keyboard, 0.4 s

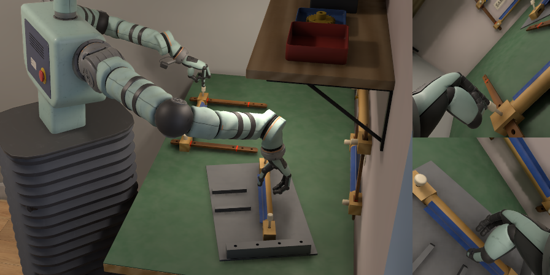R 165 1022 1382, -45 89 2, 89 45 -4, 35, tips 12 15 104, 20 63 105, 6 63 105. L -20 1004 1976, 26 97 -5, -95 26 19, 0, tips 18 -37 68, 15 -39 104, 5 -37 63. Base. Camera 1084, 0 53 85, 100 1 0

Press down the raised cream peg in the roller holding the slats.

L> a1 f18 w1 index -1 -1 0
